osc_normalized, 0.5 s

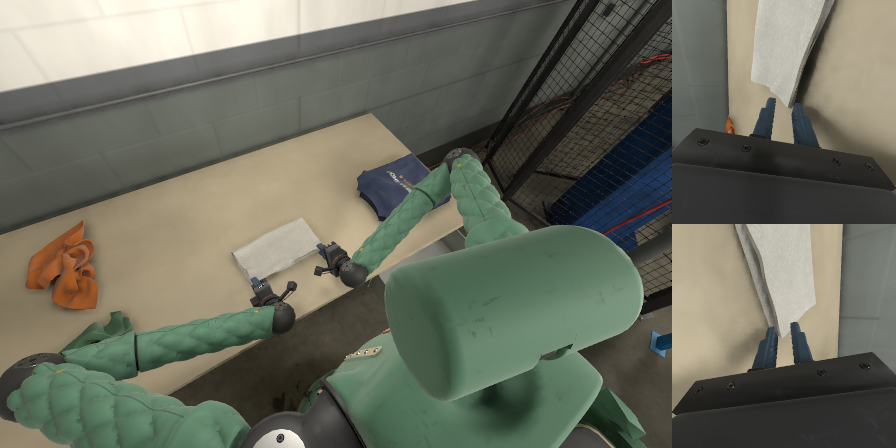R 559 -142 843, 84 0 -54, 54 1 84, 20. L 559 117 843, 85 1 -53, -53 -1 -85, 24. Base. Camera 113 201 1828, 43 -38 -82, -56 -83 9

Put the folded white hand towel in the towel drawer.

[-0.135, 0.045, 0.176, 0.005, 0.350, 0.003, 0.41, -0.136, -0.040, 0.172, -0.003, 0.345, -0.002, 0.40, 0.000, 0.000, 0.000]
